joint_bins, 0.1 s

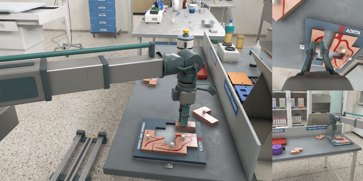R joints -26 90 141 151 0 -90 13, 726 329 49, 0 0 -100, 22 -97 0, 12. Torso joints 585. Base. Camera 666 -429 537, -13 89 -44, 99 15 -1

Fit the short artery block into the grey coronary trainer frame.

128 128 128 128 128 128 128 1 128 128 128 128
